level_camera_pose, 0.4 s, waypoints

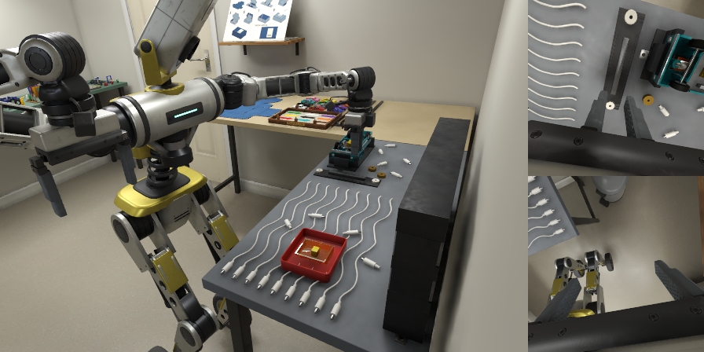R -289 252 483, 0 100 0, -63 0 -78, 110. L 255 405 954, 0 100 0, 52 0 86, 26. Base. Camera 510, -3 45 89, 100 7 0
R428563371500600500437500422110 L564601489500600500552500586026 B500500500

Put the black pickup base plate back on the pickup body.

L558617492500600500552500586025
